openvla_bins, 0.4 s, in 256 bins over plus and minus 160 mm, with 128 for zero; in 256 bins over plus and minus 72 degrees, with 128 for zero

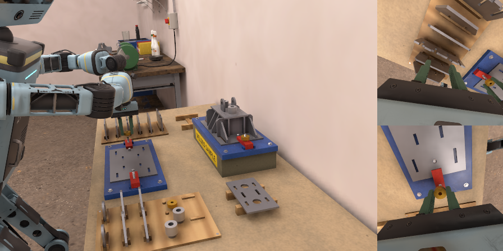R -257 26 1355, 7 94 33, -97 14 -20, 28. L -313 -88 1535, 7 94 33, 48 25 -84, 46. Base. Camera 536, -7 -94 -33

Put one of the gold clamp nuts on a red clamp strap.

129 132 130 129 129 129 0 128 128 128 128 128 128 106 128 128 128
